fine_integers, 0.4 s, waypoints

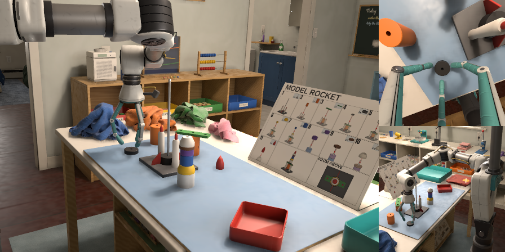R 519 23 50, 0 0 -100, -83 -55 0, 55, tips 0 -34 199, 29 17 199, -29 17 199. Camera -2 -1073 456, 55 79 -27, 83 -56 4
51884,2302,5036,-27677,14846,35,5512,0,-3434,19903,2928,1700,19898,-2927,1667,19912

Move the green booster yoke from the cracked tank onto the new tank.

57672,-1461,12833,-27584,14976,40,5542,0,-3396,19974,2997,1717,19919,-2994,1683,19932
